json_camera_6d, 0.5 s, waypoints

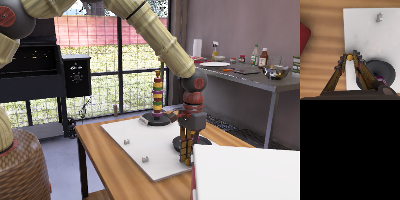R 136 204 882, -2 96 29, -51 -26 82, 22. Camera 487, 1 -96 -29
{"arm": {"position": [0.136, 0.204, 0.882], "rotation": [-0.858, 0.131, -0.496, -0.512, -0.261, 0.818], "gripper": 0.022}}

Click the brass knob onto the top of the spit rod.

{"arm": {"position": [0.149, 0.011, 0.869], "rotation": [-0.858, 0.132, -0.496, -0.513, -0.261, 0.818], "gripper": 0.000}}
